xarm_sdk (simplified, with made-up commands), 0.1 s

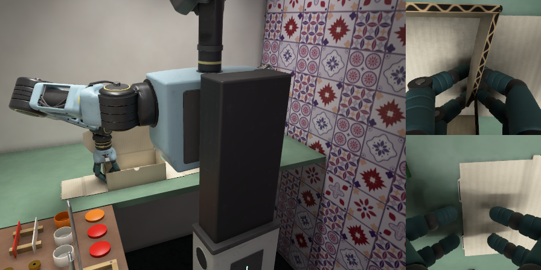R 409 -142 8, 1 12 -99, 9 99 12, 32, tips 19 -24 109, 19 24 109, -19 24 109, -19 -24 109. L 449 218 16, 1 0 -100, 9 100 0, 0, tips 19 4 129, 19 -10 128, -19 -3 129, -19 10 130. Base. Camera -605 391 607, 81 -46 -37, -49 -87 1
right.set_servo_cartesian([409.2, -142.1, 8.1, 173.1, -0.2, 174.7])
right.set_gripper_position(242)
right.move_thumb(18.6, -23.8, 109.0)
right.move_index(18.6, 24.2, 109.1)
right.move_middle(-18.6, 24.0, 108.9)
right.move_ring(-18.6, -23.8, 108.8)
left.set_servo_cartesian([449.1, 218.2, 15.9, 179.7, 0.4, 174.9])
left.set_gripper_position(0)
left.move_thumb(19.5, 3.5, 129.1)
left.move_index(18.6, -10.4, 127.7)
left.move_middle(-18.6, -3.4, 128.5)
left.move_ring(-18.6, 10.2, 130.2)
base.move(0.0, 0.0, 0.0)

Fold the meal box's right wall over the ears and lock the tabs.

right.set_servo_cartesian([409.6, -138.8, -5.4, 173.1, -0.1, 174.4])
right.set_gripper_position(244)
right.move_thumb(18.6, -24.0, 109.1)
right.move_index(18.6, 24.3, 109.0)
right.move_middle(-18.6, 24.2, 109.0)
right.move_ring(-18.6, -23.9, 108.8)
left.set_servo_cartesian([445.1, 218.6, 0.7, 180.1, -0.1, 174.7])
left.move_thumb(22.2, 0.9, 129.1)
left.move_index(18.6, 7.0, 118.9)
left.move_middle(-18.6, 10.6, 121.8)
left.move_ring(-18.6, -8.9, 121.7)
